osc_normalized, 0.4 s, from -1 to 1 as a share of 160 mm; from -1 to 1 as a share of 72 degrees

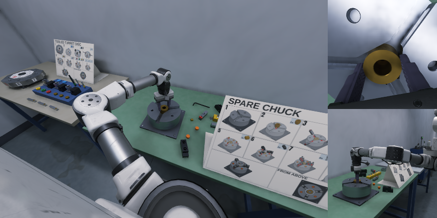R 737 213 120, -3 -3 -100, -71 71 0, 54. Base. Camera 247 29 614, 67 25 -70, 35 -94 0

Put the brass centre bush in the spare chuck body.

[0.000, 0.000, -0.006, 0.000, 0.000, 0.000, -0.25, 0.000, 0.000, 0.000]
